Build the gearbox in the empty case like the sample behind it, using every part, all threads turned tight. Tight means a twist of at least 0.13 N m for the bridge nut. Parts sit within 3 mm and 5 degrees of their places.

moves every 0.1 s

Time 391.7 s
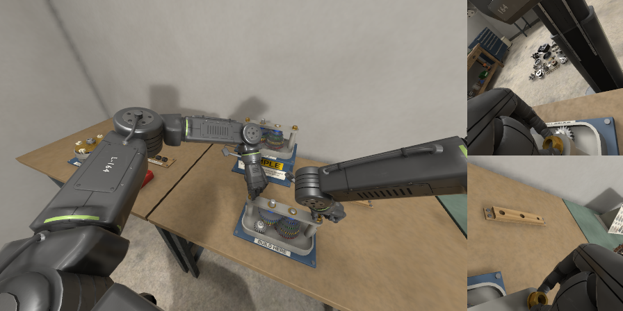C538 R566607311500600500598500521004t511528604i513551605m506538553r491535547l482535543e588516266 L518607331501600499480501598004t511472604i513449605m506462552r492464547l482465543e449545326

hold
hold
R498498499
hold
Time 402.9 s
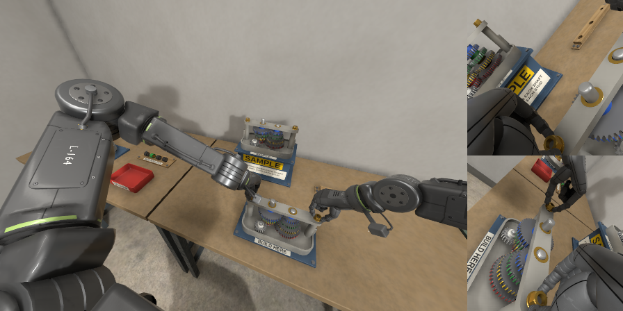C538 R567607312501600500426501567005t513527604i513552605m505536560r492534553l482532548e620532241 L518607331500600500433500426004t513472604i514449605m505463559r492466553l483467548e436529320

R501499498500534501500t501519493i503482493m500500497r500500498l501501498e472449509 L499499499500535500500t504471486i505533481r500500498l500500498e470523497
R500499497500532500500i504481493r500500498e478464508 L498499500500532500500i506532482m500500497r500500498l500500498
R499500497499530500500t501520493i504479492m500500498r500500498 L499499499499530500500r500500498l500500498
R499500498500528500500t501520492i503478491m500501498l500500498e512519497 L499499499499528499500
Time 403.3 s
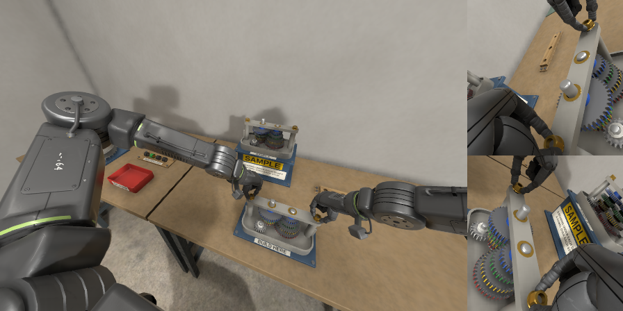C538 R566607311500600499457501590003t512528604i514552605m505536557r492534551l483533546e614520242 L518607331499600500409500458004t514472604i513449605m505463556r492466550l482467545e428534319

R500500499500528500500t503522491i501477490r499501498e518533496 L499499499500527499500m500500498r500500498l500500498
R501500500501532500500t504523490i504476489l500501499e516536500 L499499500500530500500e496510501
R502500500500539500500 L499499500500537500500e493530505
R501500500500546500500t504525489i504474488m500500499r500501499l500501499 L499499500500544500500m500500498r500499499l500499499e498543509
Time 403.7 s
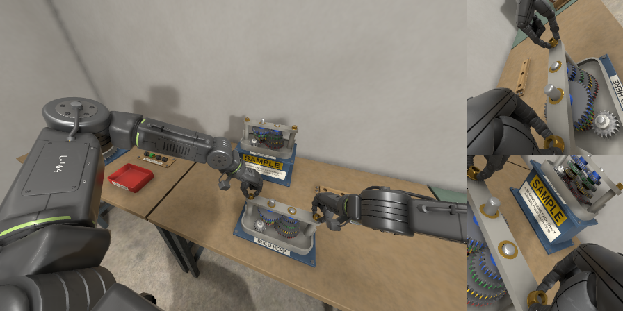C538 R566607312499600500497500600004t513528604i514552605m506537556r491535550l482534545e618530242 L518607332499600501400499497004t514472604i513449605m506463555r492466549l482467544e426537319

R501500500500553499500i504473487 L499499500499552500500
R500500499500560499500t503527487i504472486m500500498r500501499e473496541 L499499499499559500500
R500500499500564500500e455480547 L499499499499565499500m500499499r499499499l500499499
R500500498499566500500t502529486i506471485r500500499l500500499e438464547 L499499499499567499500e546515515
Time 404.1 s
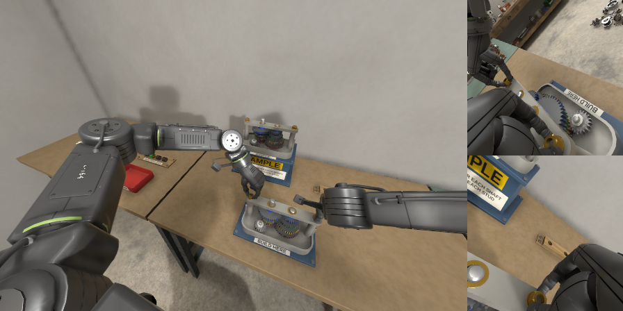C538 R566607312499600500565501576004t514527604i514551605m506537554r492536549l482535544e609528255 L518607332500600501424499565004t514471604i513448606m506462553r492465548l482466543e431549323

R500500498499565499500t502531484i506471484e430459541 L499499499499565500500e554500513
R500500498500561499500i506470483m500500499r500500499e432467532 L500499498499561500500e561475508
R500499499501546499500e452483521 L500499499499546500500e553464502
R500499499501525500500 L500498499500525501500
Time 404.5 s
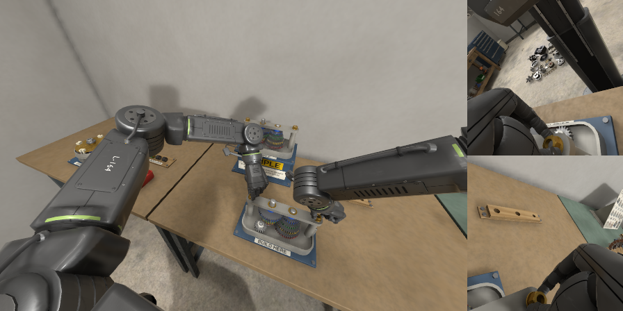C538 R567607312500600500598500518004t514527604i513550605m506537553r492536548l482535543e587516267 L518607331501600500482500598004t513471604i513448606m506462553r491464547l482465543e450544326

R500499498500509500500 L500498499500509501500
hold
hold
L500499498t502472486i507533481r500499499
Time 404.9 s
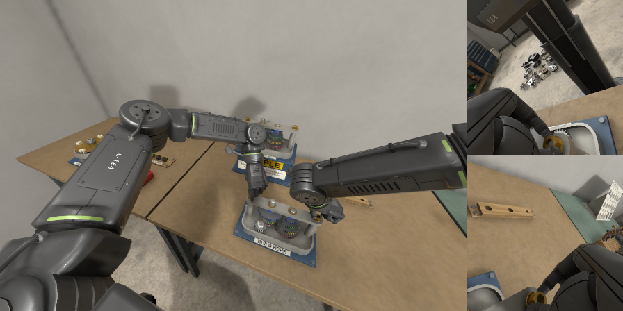C538 R566607311500600500599500514004t514527604i513550605m506537553r492536548l482535543e585516268 L518607331500600500486500599004t513471604i513448606m506462553r491464547l482465543e453541326

hold
hold
hold
hold
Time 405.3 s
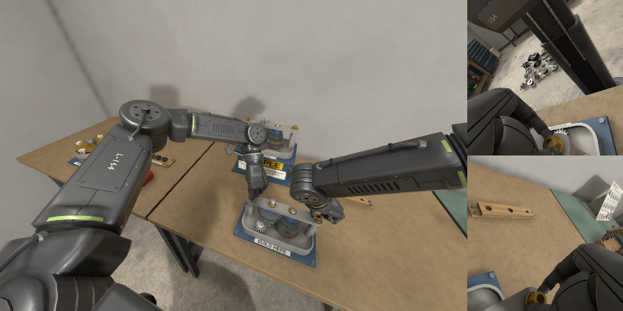C538 R566607311500600500599500514004t514527604i513550605m506537553r492536548l482535543e585516268 L518607331500600500486500599004t512472604i513449606m506462553r491464547l482465542e453541326

R500499499500498501500t500519493i503482493 L500499499500498500500t502484494i504520492
R500500499500494501500t500502500i500498500 L500499499501495500500t500498500i500502500
R500500499500486500500t500499500i500501500 L500499498501487500500t500501500i499499500
R500500499500477500500t500499500i500501500 L500499498500477500500t501501500i498499500
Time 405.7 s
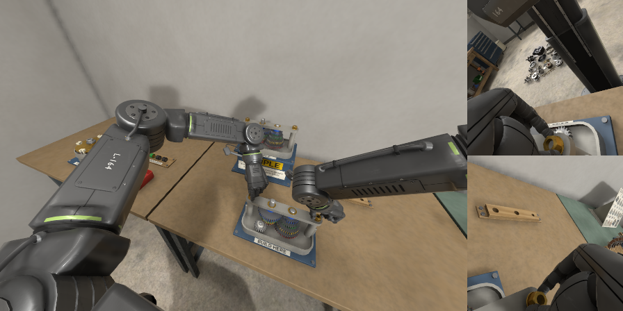C538 R566607312500600500597500524007t515525605i513552606m506537553r492536548l482535543e586516267 L518607331500600500476500597007t511474604i513447606m506462553r491464547l482465542e452541326

R500500499500461500500t499499499i500502499e517493484 L500500499500461500500t501502499i499498499
R500500499500446501500t499498500i500502500e534499475 L499500499500446500500i499498499e454505493
R499499498500436501500t499494500i500506500m500499502r500499502l500499502e558517465 L499499499500437500500t501505500i499495499m500500502r500500501l500501502
R499499497501434501500t499494500m500499506r500499504l500499503e573538457 L500499498500434499500i500496500m500500505r500502505
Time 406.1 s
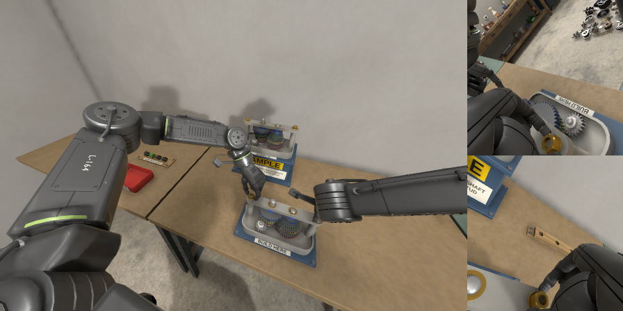C538 R566607312500600499562501579013t514521605i513557605m506537554r492535549l482534544e598516259 L518607331499600501421499562012t512477604i512442605m506462554r491464547l482466543e438541324

R501499498501436500500t499497500m500499506r500499503e571550452 L501499499500436499500i500497500r500501504l500501505e468480486
R503500498502439500500t499500500i500501500m500500505r500498503l501499504e559552452 L502499498500439499500i500499500m500500505r500502506
R503499499502448500500i500499500m500500504r500498503e541542460 L502498498500448498500i500501500m500501504r500501504
R502499499502459501500i500499500l500500503e524526472 L500497498500459498500r500501504e522447485
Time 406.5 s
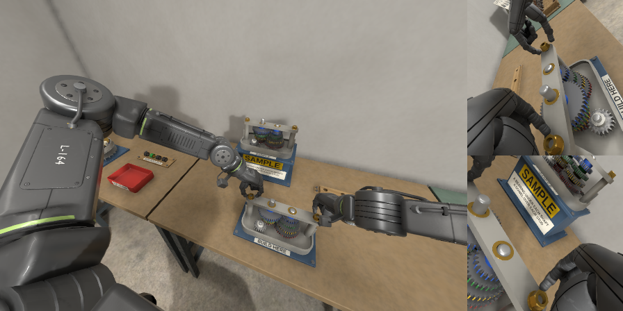C538 R566607312500600499496501600015t513520605i513558605m506536561r492533553l482533548e618532244 L518607332499600501400499494015t512479604i513441605m506463560r492466554l481467548e432528318

R501499499501467501500e514517482 L498498497499468499500r500500502l501500501e516468490
R500499500501470501500r500501501l500500501 L499499497499471499500m500500502e500499499
R499499500500470500500e504503493 L500499499500470500500l500500501e489521506
R499499500500465500500r500501501 L500499501500464499500l500500501
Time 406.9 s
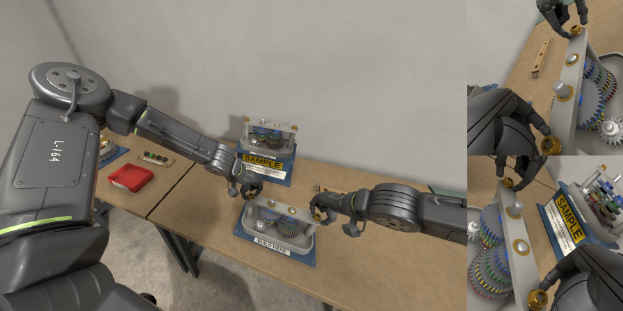C538 R566607312500600499458501591014t513520605i513558605m506536562r492533554l482533550e622535238 L518607331499600500409499458015t512480604i513441605m506463562r492466555l482467549e433523317

R500499500500459500500e501506502 L499499502501458499500l500500501
R501499500501453500500r500500501 L500498501501451499500
R500499500501445501500 L501498500501444499500
R499500499500437501500 L502499499500438500500e549498511
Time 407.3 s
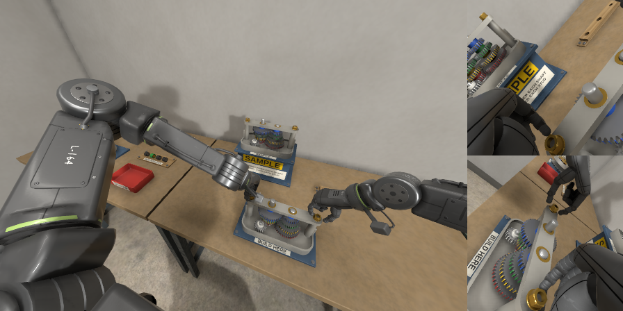C538 R567608312502600499414502551014t513520605i513558605m506536562r492533555l482533550e623541240 L518607332500600500451500413015t512480604i513442605m506463562r492466555l482467549e436529320

R499499499500433502500e487529534 L501500498500434500500e567480503
R498499499500433502500 L500500498500434501500e579465491
R498498498501437502500e474508543 L499500498501437501500e579460480
R498498498501446501500e472495539 L499498499501446501500e564471479
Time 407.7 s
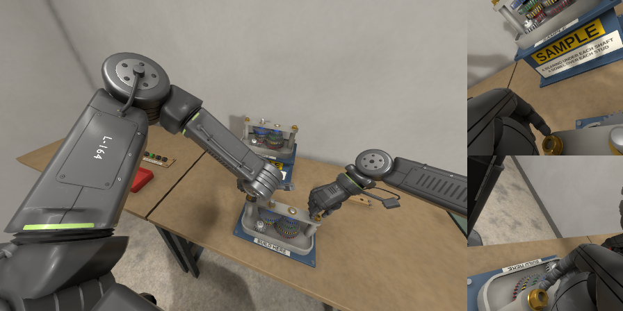C538 R566607312499600500404499473014t513520605i513558605m506536562r492533555l482533550e617549252 L518607331501600500528500404015t512480604i513442605m506463562r492466555l482467549e460520318

R498498498500466500500 L499498499501466501500
R498499499500484499500
L498500499500496500500
hold
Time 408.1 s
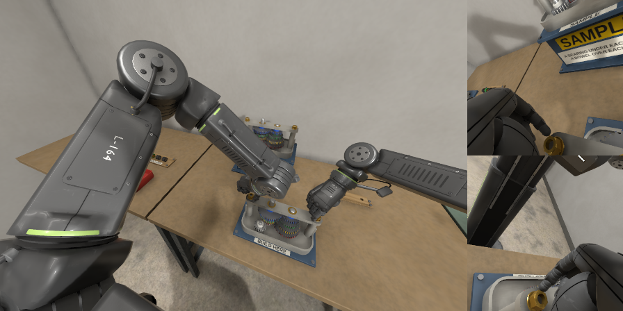C538 R566607312499600500412499453014t513520605i513558605m506536562r492533555l482533550e612547259 L518607331501600501547500412015t512480604i513442605m506463562r492466555l482467549e470516315

hold
R500499498500502499500t500505500i500496500 L500499499500502500500t500498501i500504500l501501501
R499499498500506499500t500506500i500495500 L500499499500505500500t500497501i500505500
R499499498500513500500i500495500 L499499499500513500500t500496500i500506500e498492496
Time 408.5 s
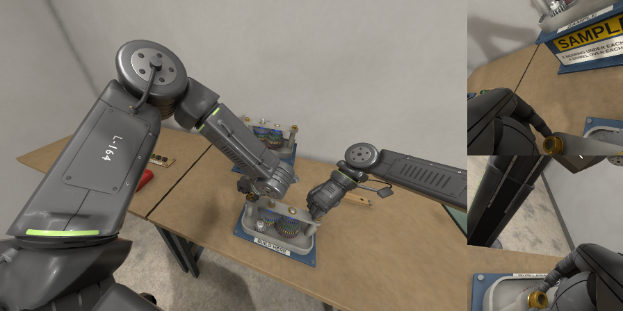C538 R566607312500600500410500457008t513524605i513555606m506536562r492533555l482533550e612547258 L518607331500600500544500410011t512478605i513445606m506463562r492466555l482467550e469516315

R499500499500523500500t500505500i500495500 L499499499500523500500t500495500i500506500
R499500499500539500500t500505500i500499500e517492474 L499499499500539500500t500495500i500506500
R500500499500554500500t500501499i500498499 L499500498500554500500t500495500i500501500e447513512
R500499499500563500500t501513495i502486495r500501499l500500499 L499499497500563500500t500494498i501508497e424534520
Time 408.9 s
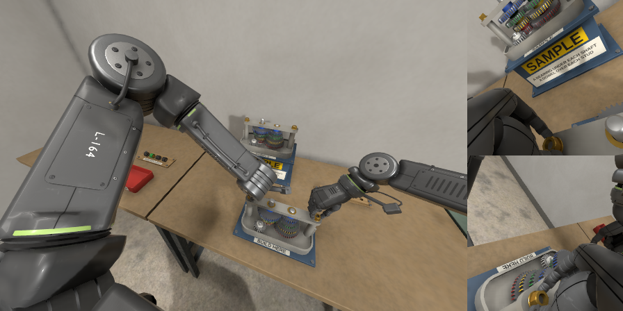C538 R566607312501600500400501506006t512527605i513554606m506536562r492533555l482533550e617544250 L518607331500600500494500400006t513473605i512446606m506463562r492466555l482468550e461514316

R499499499501565500500t504524490i505474489m500500498r500500498l500500498 L498500498500564500500t502483493i504521491m500501498r500500498l500500498e415550519
R499499500501556500500t505530485i507466482m500500497r500500497l501500498 L498499500501556499500t503474487i507534482m500500497e427548510
R499499499501546501500t504530485i507468483l501501498 L499499500501546499500t503472486i507536480r500500497l501500498e444541503
R500499499501539501500t503531484m500500497r500500498l501501498 L500499500501538499500t503472486i506534480m500500497l501500498e459532499
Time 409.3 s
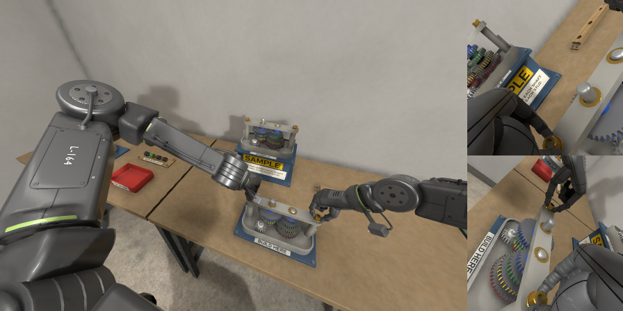C538 R566607312501600500426501567003t513528604i513551605m506536559r492534552l482533547e620532241 L518607331499600500433500426003t513472604i513449606m506463559r492466553l483468548e436530320

R501499498500535501500i506471484r500500498l500500498e472449508 L499499500500535499500i506533481m500500497r500500498e470522497
R500499497500532500500m500500497r500500498l500500498e480468506 L498499499500532499500t504471485r500500498l500500498
R499499498499529500500e499498500 L499499499500530500500i507532482m500500497r500500498l500500498
R500499498500529500500i506469483m500500497r500500498l500500498e513521496 L500499499500528500500
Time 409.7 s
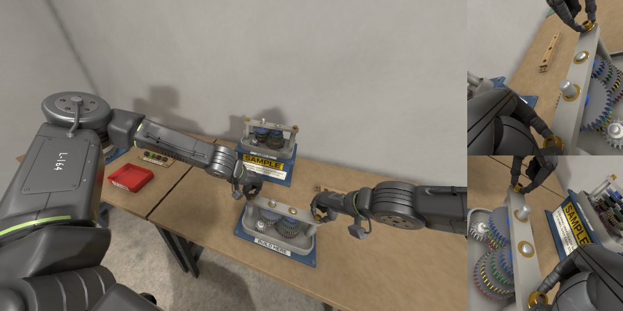C538 R566607311500600499457501590003t511528604i513551605m506536556r492534550l482534545e614520242 L518607331500600501409500458003t514472604i513449605m506463556r492467551l482467546e428534318

R501499499501529500500e518532496 L500499499500527500500t502472486m500500498r500500498l500500498e498498498
R501499499501532500500e515535500 L499499499500530500500m500500498r500500498l500499498e495513502
R501499499501539500500t506530484m500501499r500501498l500501499 L500499500500538500500e494533506
R501499499500546500500 L499499500500545500500
